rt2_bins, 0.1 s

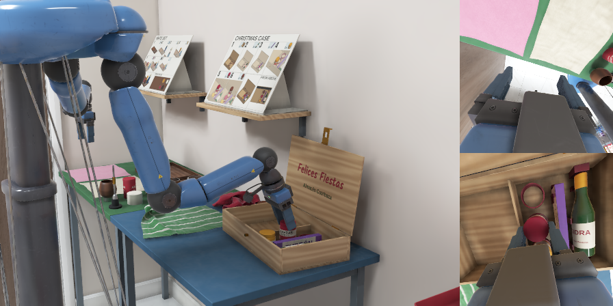R 547 -344 87, 33 -8 -94, -24 -97 0, 48. L 384 779 214, 0 0 -100, 0 -100 0, 94. Base. Camera -575 -1505 662, 60 77 -21, 79 -62 -1

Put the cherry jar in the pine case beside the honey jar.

0 128 128 124 128 128 128 151 128 128 128 128 128 128 0 128 128 128
